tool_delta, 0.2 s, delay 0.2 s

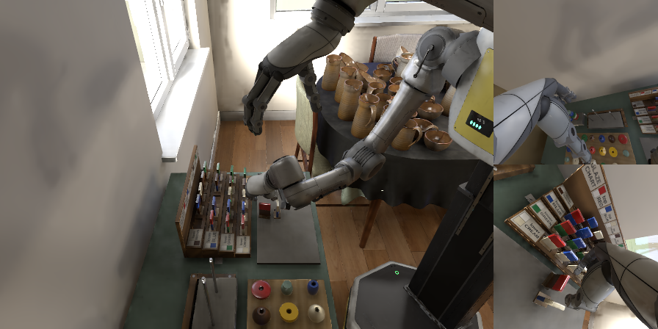R 30 788 772, 23 87 44, -97 16 21, 28, tips 14 20 134, 16 82 136, 7 47 80, -11 43 71. L 53 290 489, 0 100 0, 91 0 41, 104, tips 9 10 133, 25 -112 135, 6 -113 135, -11 -113 131. Base. Camera 888, -2 64 77, 100 3 0

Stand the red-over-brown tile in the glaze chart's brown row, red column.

R504501509500499500499t500501500i500498500m499500500r500500500 L500500500 B500500500
